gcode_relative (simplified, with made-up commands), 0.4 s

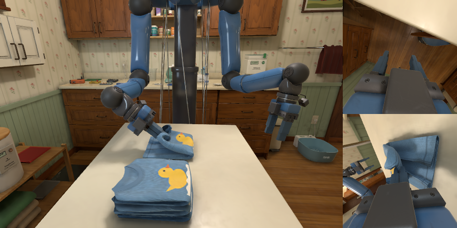R 500 -55 890, -1 77 -64, 1 -64 -77, 5. L 428 357 884, 9 -17 -98, -98 -20 -5, 60. Base. Camera 1073 35 1180, -94 -10 -33, -10 99 -1

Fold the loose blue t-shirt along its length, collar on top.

T1 G91 G1 X-0.6 Y-3.8 Z-8.1 A0.7 B-0.2 C0.0 S0.0
